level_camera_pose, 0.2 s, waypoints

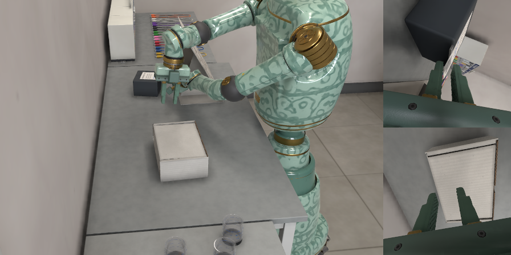R -72 656 1277, -12 99 -10, 97 14 21, 30. L -112 776 1725, -61 28 74, -26 -95 15, 14. Base. Camera 856, 0 51 86, 100 -1 0
R482664569488599490597514521030 L472694681439528574474405515014 B500500500

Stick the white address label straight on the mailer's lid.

L472693681439528574474405515009
